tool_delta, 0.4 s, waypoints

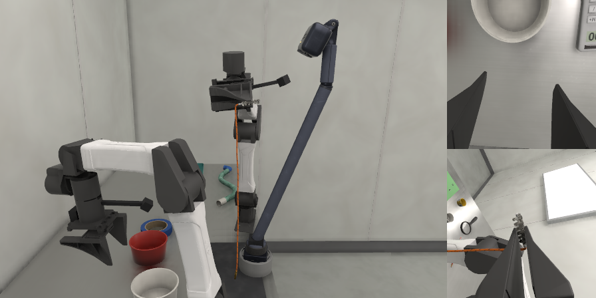R 57 80 690, -9 13 -99, -12 -99 -12, 9. L -251 433 660, 8 100 4, -14 5 -99, 75. Camera 601, 0 26 97, 100 -1 0

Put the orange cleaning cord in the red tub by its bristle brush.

R371508412494462505491
